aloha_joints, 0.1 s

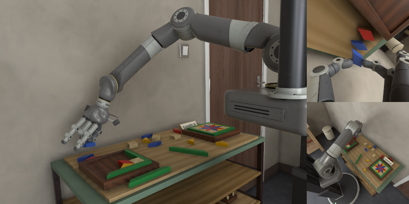R joints -20 64 32 76 -24 30 -104, 589 542 881, 7 46 -89, -78 58 24, 23, tips 0 -25 158, 30 113 166, 0 21 160, -30 111 167. Torso joints 829. Base. Camera -400 635 1182, 91 -39 -14, -40 -92 -5
[-0.349, 1.119, 0.552, 1.326, -0.418, 0.524, -1.811, 0.15, 0.000, -0.025, 0.158, 0.030, 0.113, 0.166, 0.000, 0.021, 0.160, -0.030, 0.111, 0.167, 0.829, 0.000, 0.000, 0.000]

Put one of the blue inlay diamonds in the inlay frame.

[-0.483, 1.012, 0.371, 1.461, -0.327, 0.331, -1.435, 0.05, 0.000, -0.024, 0.157, 0.030, 0.113, 0.166, 0.000, 0.018, 0.159, -0.030, 0.111, 0.168, 0.829, 0.000, 0.000, 0.000]
